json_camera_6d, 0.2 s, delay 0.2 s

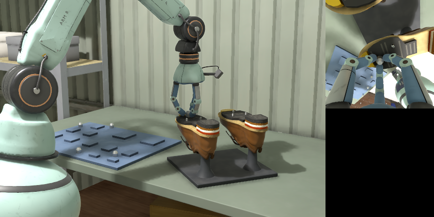R 80 8 1469, 1 97 23, -51 20 -83, 19, tips 0 -17 146, 15 9 147, -16 9 147. Base. Camera 1295, -1 -97 -23
{"arm": {"position": [0.080, 0.008, 1.469], "rotation": [0.859, 0.107, -0.501, -0.512, 0.201, -0.835], "gripper": 0.019, "thumb": [0.000, -0.017, 0.146], "index": [0.015, 0.009, 0.147], "middle": [-0.016, 0.009, 0.147]}, "base": [0.000, 0.000, 0.000]}

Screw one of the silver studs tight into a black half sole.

{"arm": {"position": [0.081, 0.006, 1.469], "rotation": [0.943, -0.087, 0.323, 0.334, 0.210, -0.919], "gripper": 0.023, "thumb": [0.000, -0.019, 0.146], "index": [0.017, 0.010, 0.147], "middle": [-0.017, 0.010, 0.146]}, "base": [0.000, 0.000, 0.000]}
